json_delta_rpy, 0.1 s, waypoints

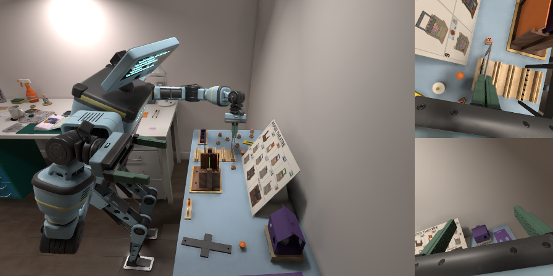R 366 -543 464, 99 -12 -9, -13 -99 -8, 110. L 625 101 140, -4 -37 -93, -100 0 4, 1. Base. Camera 499 -947 778, -2 85 -53, 100 2 0

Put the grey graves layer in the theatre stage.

{"right": {"position": {"x": -0.2, "y": -0.1, "z": 0.0}}, "left": {"position": {"x": -14.9, "y": -20.1, "z": 39.0}, "rotation": {"roll": -0.1, "pitch": 0.0, "yaw": 0.2}, "grip": 0.00}, "base": {"forward": -0.6, "left": 0.1, "turn_left": 0.0}}
